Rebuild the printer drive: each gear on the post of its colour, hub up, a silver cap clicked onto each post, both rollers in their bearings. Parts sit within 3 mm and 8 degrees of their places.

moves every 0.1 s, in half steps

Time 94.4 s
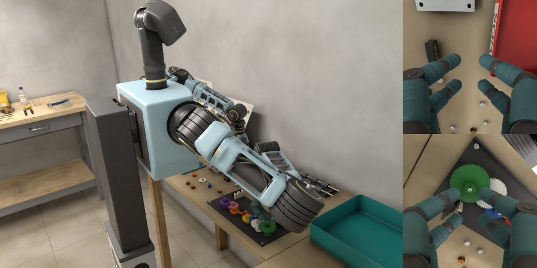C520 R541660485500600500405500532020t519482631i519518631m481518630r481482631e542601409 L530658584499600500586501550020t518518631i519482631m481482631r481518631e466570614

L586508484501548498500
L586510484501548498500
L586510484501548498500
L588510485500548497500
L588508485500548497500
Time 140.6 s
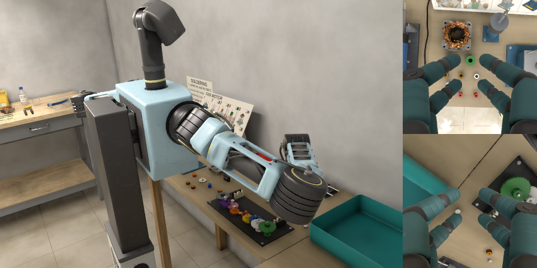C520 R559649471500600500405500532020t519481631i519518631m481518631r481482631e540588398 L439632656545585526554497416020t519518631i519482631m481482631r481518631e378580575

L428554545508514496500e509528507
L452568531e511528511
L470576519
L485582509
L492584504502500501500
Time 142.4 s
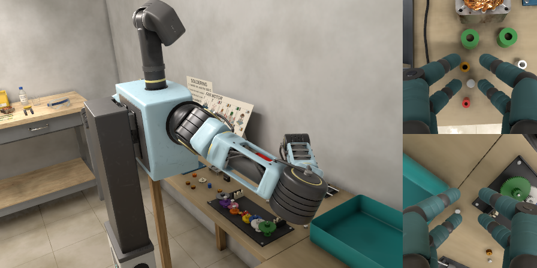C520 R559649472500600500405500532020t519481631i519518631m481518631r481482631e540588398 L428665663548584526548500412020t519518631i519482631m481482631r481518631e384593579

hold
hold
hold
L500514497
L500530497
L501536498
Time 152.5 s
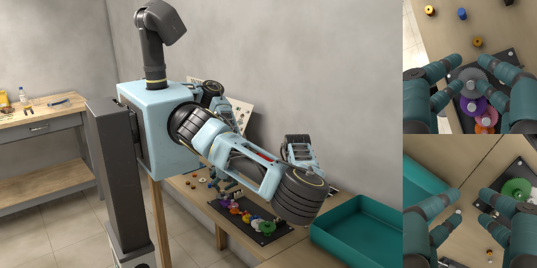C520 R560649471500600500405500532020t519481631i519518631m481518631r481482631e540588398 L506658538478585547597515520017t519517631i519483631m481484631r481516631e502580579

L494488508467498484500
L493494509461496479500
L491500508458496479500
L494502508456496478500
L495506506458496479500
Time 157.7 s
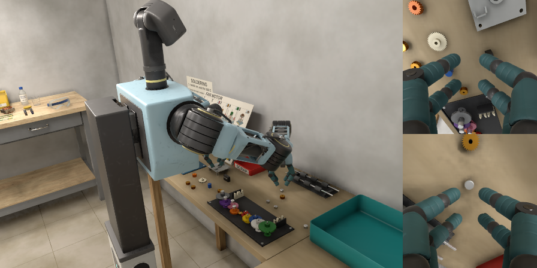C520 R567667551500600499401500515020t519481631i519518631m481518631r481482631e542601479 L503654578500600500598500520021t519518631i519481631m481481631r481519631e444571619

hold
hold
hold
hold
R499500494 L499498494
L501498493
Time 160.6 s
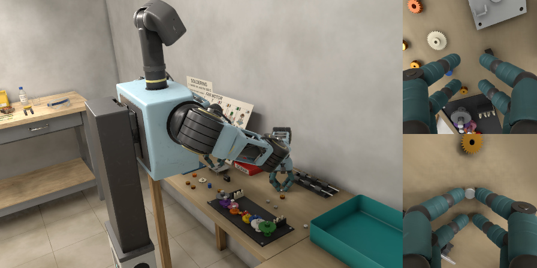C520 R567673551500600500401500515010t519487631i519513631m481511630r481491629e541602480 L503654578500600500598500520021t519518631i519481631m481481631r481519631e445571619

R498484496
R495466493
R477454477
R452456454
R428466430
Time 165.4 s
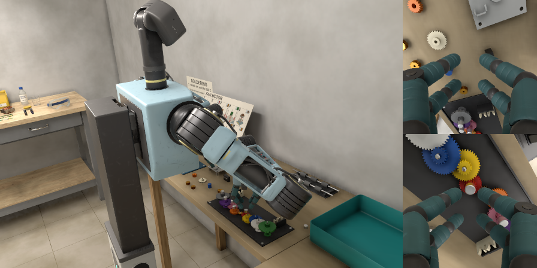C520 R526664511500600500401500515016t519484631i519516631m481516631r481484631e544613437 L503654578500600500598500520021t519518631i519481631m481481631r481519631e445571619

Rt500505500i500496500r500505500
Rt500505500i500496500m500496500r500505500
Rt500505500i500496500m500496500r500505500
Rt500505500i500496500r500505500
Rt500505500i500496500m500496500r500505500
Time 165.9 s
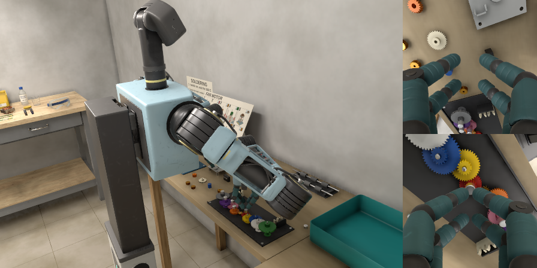C520 R526664511500600500401500515003t519491631i519511631m481510631r481491631e544613437 L503654578500600500598500520021t519518631i519481631m481481631r481519631e445571619

Rt500504500i500496500m500496500r500504500
R498504499i500496500m500496500
R498514499t500501500i500497500m500498500r500501500
R498522499t500504498i500494498m500495498r500507497
R497528498t500505498
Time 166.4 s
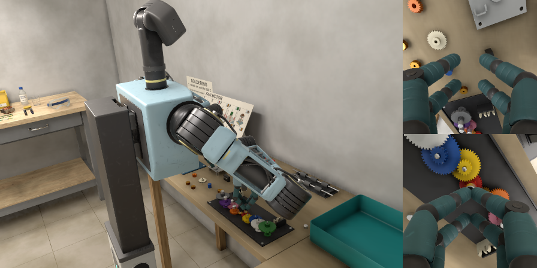C520 R526665511500600500401500515000t519495631i519508632m481508631r481494632e544613437 L503654578500600500598500520021t519518631i519481631m481481631r481519631e445571619

R497530498t500515492i500478488m500479488r500523487
Rt500525484i500465475m500465474r500535473
Rt500529479i500459465m500459465r500541463
R498526496t500527481
Ri500460466
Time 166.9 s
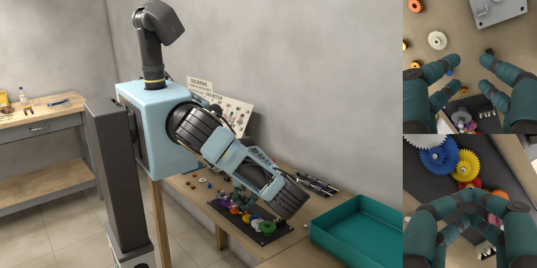C520 R526666511500600499401500515000t519498628i519507630m481506630r481497631e544614438 L502654578500600500598500520021t519518631i519481631m481481631r481519631e445571619

Rm500461466
R501522496t500526482i500460467r500539464
R500510497t500517490i500469479m500470478r500530477
R500492497t500499499i500491494m500492494r500506494
R504472501503498500500t500485502i500509500m500510500r500487500
R509454507503492500500t500484503i500512501m500513501r500486501
R524460524503480500500t500488502
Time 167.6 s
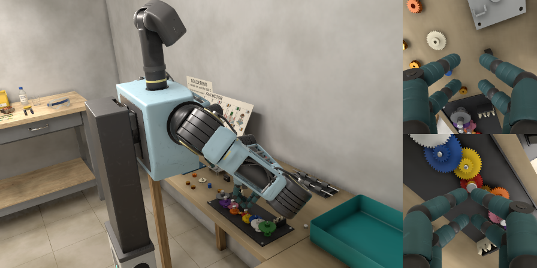C520 R527663512500600499401500513009t519487630i519512630m481512630r481489630e545613438 L503654578500600500598500520021t519518631i519481631m481481631r481519631e445571619

R539482541503468500500m500507501r500493501
R553502552500462500500
R561510558500458500500
R563512560501456498500
R561514558501456498500
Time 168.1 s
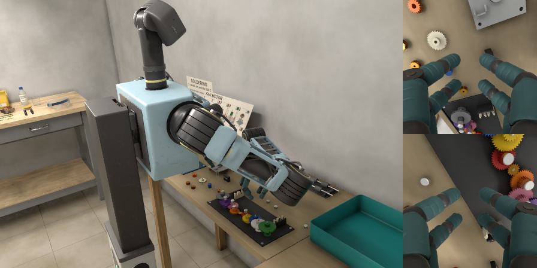C520 R537662522500600499401500488021t519481631i519519631m481518631r481482631e548609447 L503654578500600500598500520021t519518631i519481631m481481631r481519631e445571619

R555514556503458500500
R548516548503462500500
R536522536501472498500
R522528520501484498500
R511522509
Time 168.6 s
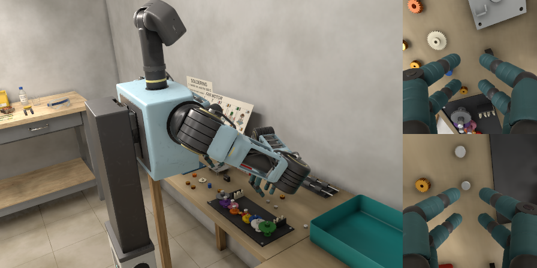C520 R546665531500600499406499465021t519481631i519519631m481518631r481482631e549607456 L503654578500600500598500520021t519518631i519481631m481481631r481519631e445571619

hold
hold
hold
hold
R498516499
R498530499
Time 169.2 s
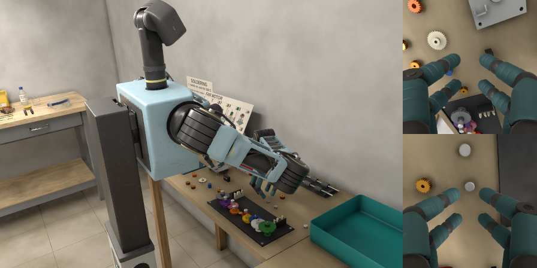C520 R547668532500600500407500463021t519481631i519519631m481518631r481482631e548607456 L503654578500600500598500521021t519518631i519481631m481481631r481519631e445571619

R500536497
R500532497
R500522497
hold
hold
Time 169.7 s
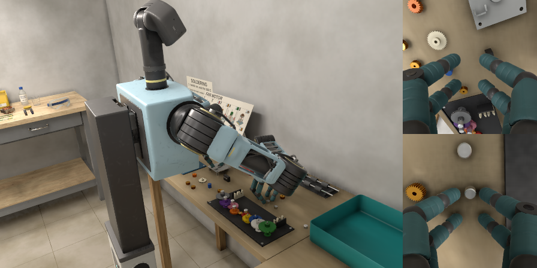C520 R547673533500600500407500463021t519481631i519519631m481518631r481482631e547609457 L503654578500600500598500520021t519518631i519481631m481481631r481519631e445571619

Rt500505500i500495500m500495500r500505500
hold
Rt500505500
Rt500502499i500497499m500497499r500505499
Rt500503499i500495498m500495498r500507498
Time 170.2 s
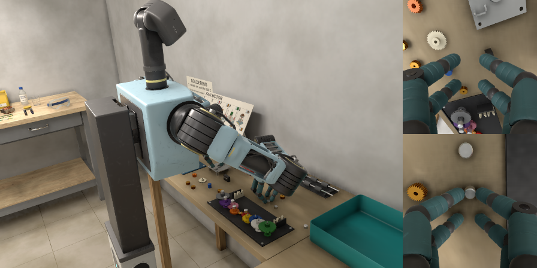C520 R548673533500600500407500464012t519486631i519514631m481513631r481484631e547609456 L503654578500600500598500520021t519518631i519481631m481481631r481519631e445571619

Rr500507498
hold
hold
R498484496i500497499
R495466493500498500500
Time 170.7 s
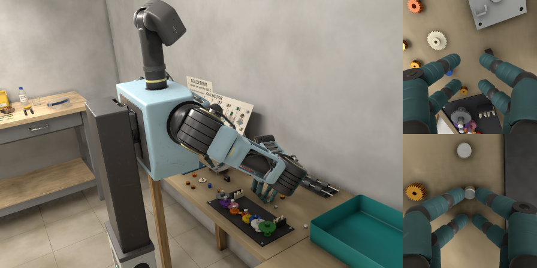C520 R547673533500600500407500463010t519487631i519513630m481510629r481490630e547609457 L503654578500600500598500520021t519518631i519481631m481481631r481519631e445571619

R480454477500490500500
R461452456500478500500
R440460434500466500500
R426468419500458500500
R420474411499454502500
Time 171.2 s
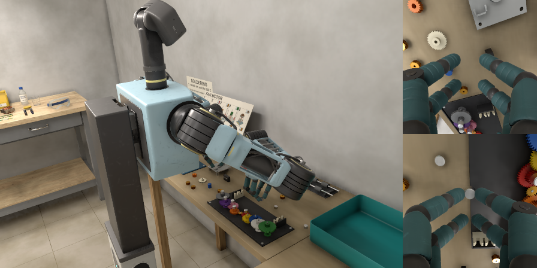C520 R539665524501600500414501449010t519487631i519513630m481510629r481490630e550607448 L503654578500600500598500520021t519518631i519481631m481481631r481519631e445571619

R417476409499454502500
R418478410499454502500
R423482416499456502500
R440492434499466502500
R458504454499476502500
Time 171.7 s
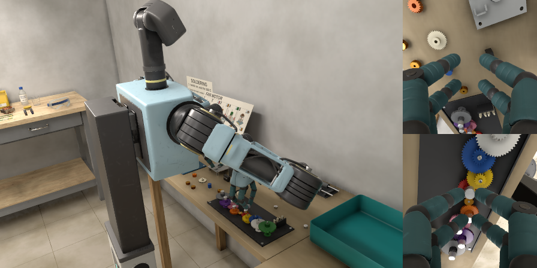C520 R523661506501600501435501424010t519487631i519513630m481510629r481490630e550605435 L503654578500600500598500520021t519518631i519481631m481481631r481519631e445571619

R477508474
hold
hold
R497500498499500502500
hold
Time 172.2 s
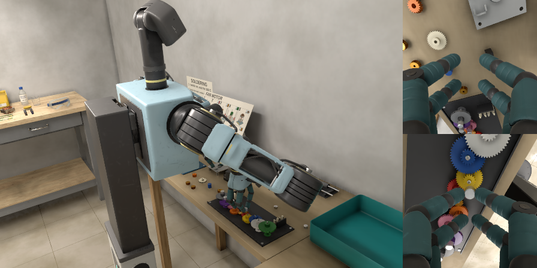C520 R521662504500600500438500422010t519487631i519513630m481510629r481490630e550605433 L503654578500600500598500520021t519518631i519481631m481481631r481519631e445571619

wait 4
R500500500
hold
hold
hold
R505502494
R510506490
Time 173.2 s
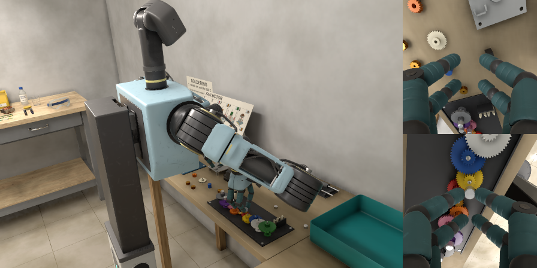C520 R521662504500600500438500422010t519487631i519513630m481510629r481490630e550605433 L503654578500600500598500520021t519518631i519481631m481481631r481519631e445571619

R510508490
R505510494
R502512497
R500514497
R498514499
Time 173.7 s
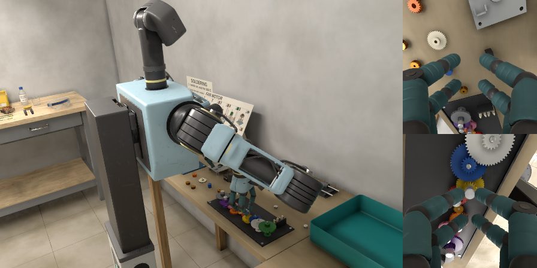C520 R523664503500600500438500422010t519487631i519513630m481510629r481490630e549605431 L503654578500600500598500520021t519518631i519481631m481481631r481519631e445571619

R498514499
hold
hold
hold
Ri500498500
Rt500501500i500499500
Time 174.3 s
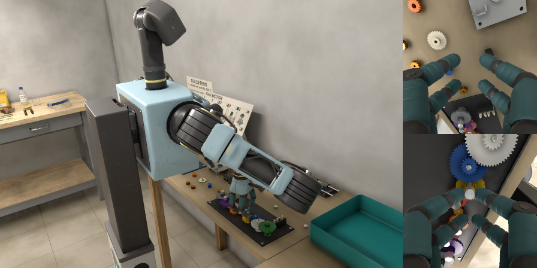C520 R523666503500600500438500422010t519487631i519514631m481510629r481490630e549606431 L503654578500600500598500520021t519518631i519481631m481481631r481519631e445571619

Rt500499500i500501500m500501500r500499500
Rt500497500i500502500m500503500r500497500
hold
Rm500502500r500498500
Rm500503501r500497501
R500492497i500501500m500503501r500496501
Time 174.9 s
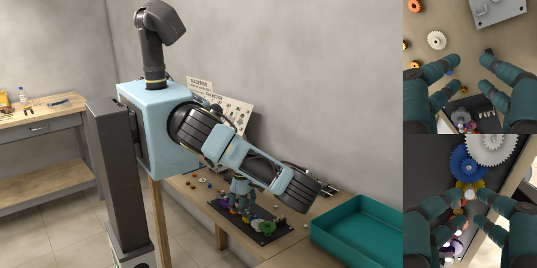C520 R523666503500600500438500422015t519484631i519516631m481513629r481487630e549606431 L503654578500600500598500520021t519518631i519481631m481481631r481519631e445571619

R500486497t500499500m500504501
R498480499m500503501r500497501
R498480499m500502501
hold
hold
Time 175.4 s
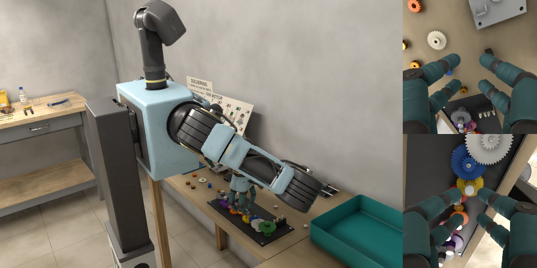C520 R523663503500600500438500422017t519483631i519516631m481516631r481484631e549605431 L503654578500600500598500520021t519518631i519481631m481481631r481519631e445571619

hold
Rt500504500i500496500m500496500r500505500
hold
Rt500504500m500496500r500505500
Rt500504500i500496500m500496500r500505500
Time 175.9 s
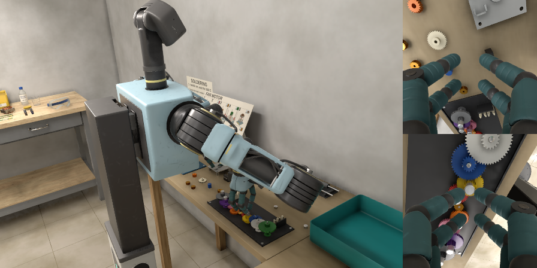C520 R523663503500600500438500422010t519487631i519513631m481513631r481488631e550605431 L503654578500600500598500520021t519518631i519481631m481481631r481519631e445571619

Rt500504500i500496500m500496500r500505500
Rt500504500i500496500m500496500r500505500
Rt500504500i500496500m500496500r500505500
Rt500504500i500496500m500496500r500504500
Rt500504500i500496500m500496500
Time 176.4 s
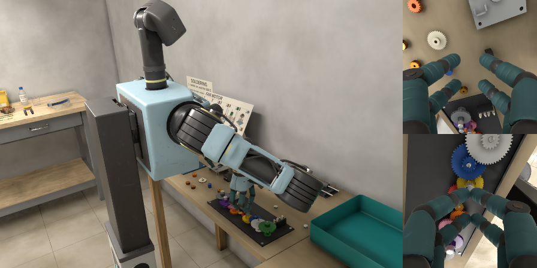C520 R523663503500600500438500422000t519493631i519508631m481508631r481494631e550605431 L503654578500600500598500520021t519518631i519481631m481481631r481519631e445571619

R498508499t500502499i500496498m500495498r500505498
R498518499t500512494i500481490m500480490r500520489
R500524497t500508496i500488494m500487494r500514493
R500526497i500487494m500487493r500514493
R500528497500500500500t500519489i500472482m500472481r500529480
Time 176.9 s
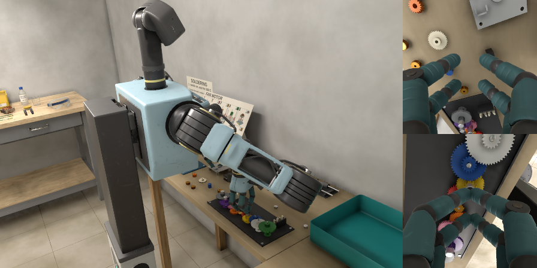C520 R522664503501600500438500422000t519494630i519507630m481506631r481495631e549605432 L502654578500600500598500520021t519518631i519481631m481481631r481519631e445570619

Rt500528481i500460467m500460466r500541464
Rt500528480i500459466m500460465r500541463
hold
hold
R500510497t500525483i500463471m500463470r500537469
R502492497t500511493i500479487m500480487r500519486
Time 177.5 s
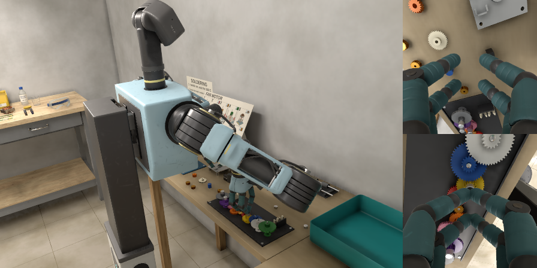C520 R522664503502600499438500422000t519494630i519507630m481506630r481497631e549606432 L502654578500600500598500520021t519518631i519481631m481481631r481519631e445571619

R507472501502502504500t500494500i500503499m500503498r500495498
R515454507503508502500t500488501i500512501m500513500r500485500
R537460524503520500500t500486502i500513501m500512501
R557486537500530500500t500492502m500510502
R576506550500538500500i500505501r500495501
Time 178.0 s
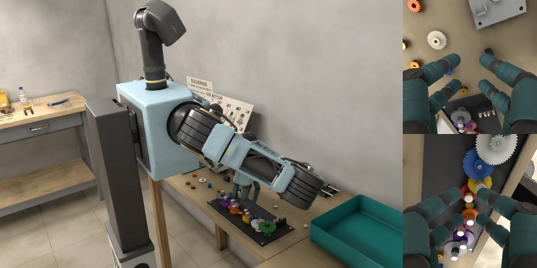C520 R528659506500600500431500427019t519482631i519517631m481517631r481483630e551604434 L503654578500600500598500520021t519518631i519481631m481481631r481519631e445571619

R586514555500542500500
R588518557501544498500
R586518555501544498500
R580520550501542498500
R572520544501538498500
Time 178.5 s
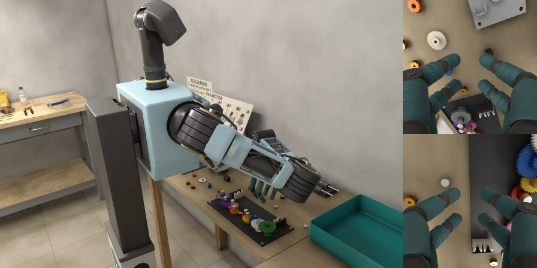C520 R544662517499600499414499449021t519482631i519519631m481518631r481481631e551605442 L503654578500600500598500520021t519518631i519481631m481481631r481519631e445571619

R554526532501528498500i500499500
R532530520
R514524508501508498500
hold
hold
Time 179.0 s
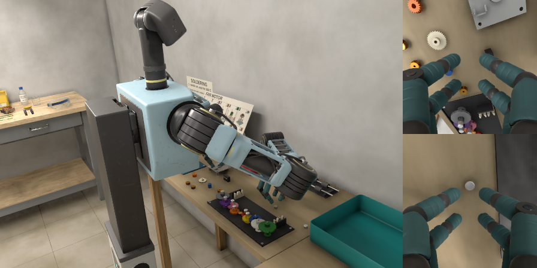C520 R553667523499600499407499463020t519482631i519518631m481518631r481481631e550606447 L503654578500600500598500520021t519518631i519481631m481481631r481519631e445571619

R500500497501500498500
R500500497
hold
R498508499
R498522499
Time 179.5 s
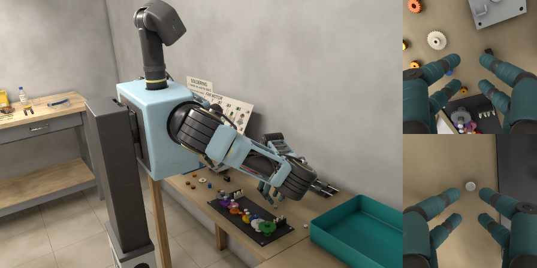C520 R553668523500600500407500463020t519482631i519518631m481518631r481481631e550606446 L503654578500600500598500520021t519518631i519481631m481481631r481519631e445571619

R497534498
R498536496
R500528497
hold
hold
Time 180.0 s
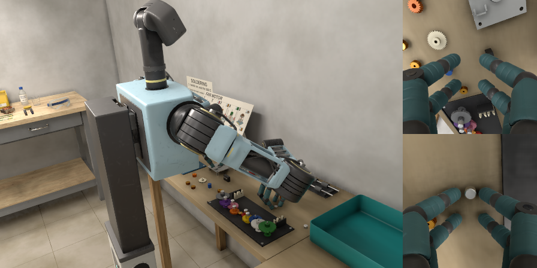C520 R553673523500600500407500463020t519482631i519518631m481518631r481482631e549608447 L503654578500600500598500520021t519518631i519481631m481481631r481519631e445571619

hold
Rt500505500i500495500m500495500r500505500
hold
Ri500495500r500505500
R497504498t500504499i500496499m500495499r500504499
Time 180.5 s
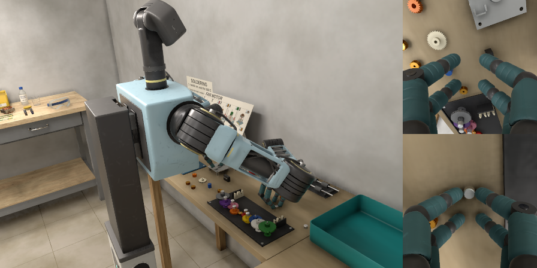C520 R553673523500600500407500463014t519484632i519514631m481515631r481486631e549608447 L503654578500600500598500520021t519518631i519481631m481481631r481519631e445571619

Rt500505498i500495498m500495498r500505498
Rt500505498m500495498
hold
hold
R497488498
R495472496
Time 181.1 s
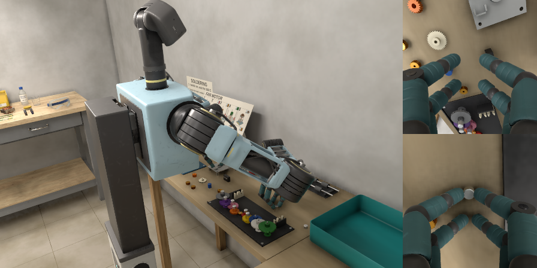C520 R553673523500600500407500463010t519486631i519512630m481510629r481490629e549608447 L503654578500600500598500520021t519518631i519481631m481481631r481519631e445571619

R487456487500508500500i500496499
R475450473500516500500
R456454455500526500500
R442460441500534500500
R434466432500540500500
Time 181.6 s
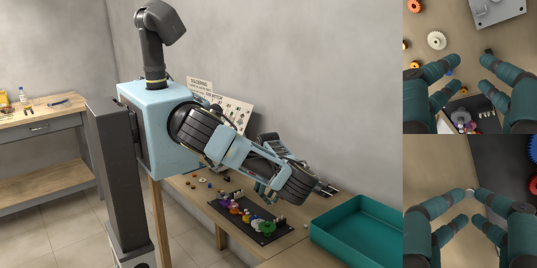C520 R547664517501600500403501475010t519487630i519513631m481510629r481490629e550606440 L503654578500600500598500520021t519518631i519481631m481481631r481519631e445571619

R432470431499542502500
R435472434499540502500
R439478439499536502500
R452490454499528502500
R468502470499518502500
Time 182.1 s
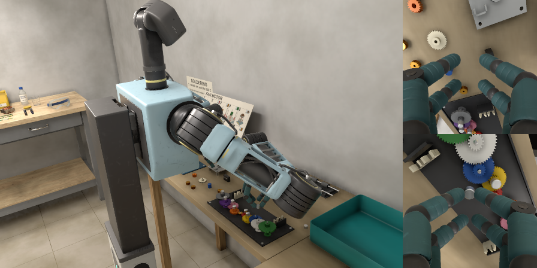C520 R534659504501600500400501501010t519487630i519513631m481510629r481490629e547607429 L503654578500600500598500520021t519518631i519481631m481481631r481519631e445571619

R482506484499510502500
hold
hold
hold
R499504489
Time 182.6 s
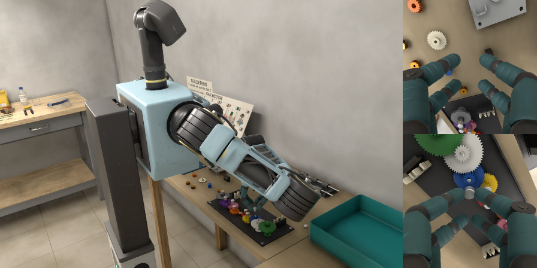C520 R532660502500600500400500506010t519487630i519513631m481510629r481490629e546608428 L503654578500600500598500520021t519518631i519481631m481481631r481519631e445571619

R499506482
R499510482
R500512487
R499512494
R500512497
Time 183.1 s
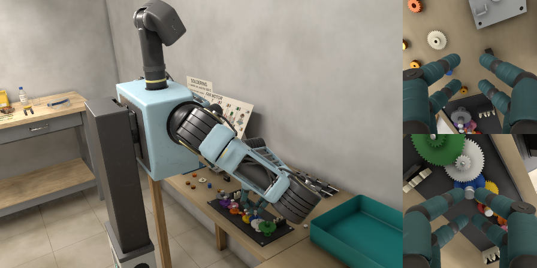C520 R533662500500600500400500506010t519487630i519513631m481510629r481490629e546608425 L503654578500600500598500520021t519518631i519481631m481481631r481519631e445571619

R498514499
R498514499
hold
hold
hold
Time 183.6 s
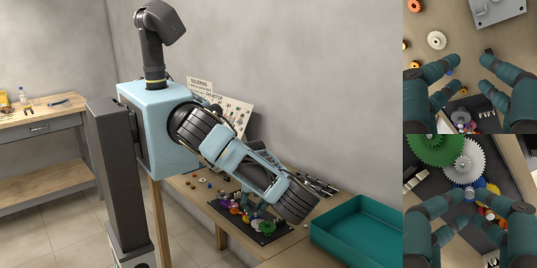C520 R533664500500600500400500506010t519487630i519513631m481510629r481490629e545608425 L503654578500600500598500520021t519518631i519481631m481481631r481519631e445571619

Rt500501500
Ri500499499
Rt500499500i500501500m500501500r500499500
Rt500498500i500502500m500502500r500498500
Ri500502500
R498500499m500502500r500498500
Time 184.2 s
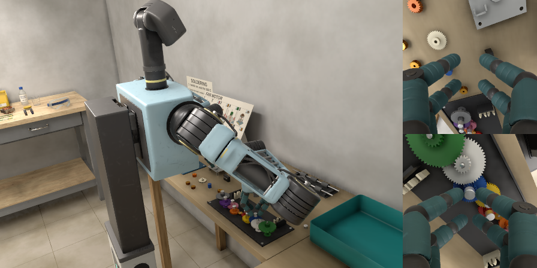C520 R533664500500600500400500506013t519485631i519514631m481511629r481489629e545608425 L503654578500600500598500520021t519518631i519481631m481481631r481519631e445571619

Ri500502500m500503501r500497501
R498492499t500499500m500504501r500496501
R498486499m500504501
R498480499m500503501r500497501
R498480499m500502501
Rr500498501
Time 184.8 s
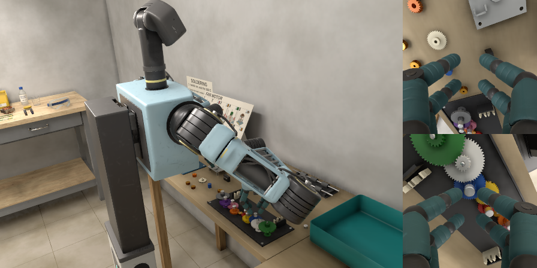C520 R533662500500600500400500506016t519484631i519516631m481515630r481485630e546608425 L503654578500600500598500520021t519518631i519481631m481481631r481519631e445571619

hold
Rm500501500
Rt500504500i500496500m500495500r500505500
Rr500505500
Rt500504500i500496500r500505500
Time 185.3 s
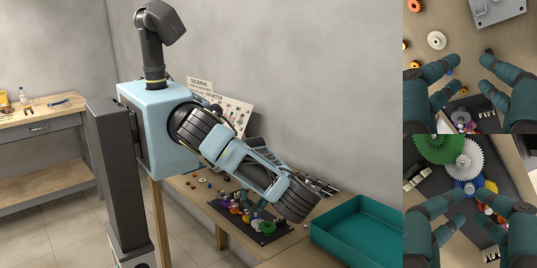C520 R532661500500600500400500506010t519487631i519513631m481513631r481487631e546608425 L503654578500600500598500520021t519518631i519481631m481481631r481519631e445571619

Rt500504500i500496500m500495500r500505500
Rt500504500i500496500m500495500r500505500
Rt500504500i500496500m500495500r500505500
Rt500504500i500496500m500495500r500505500
Rt500504500i500496500m500496500r500504500
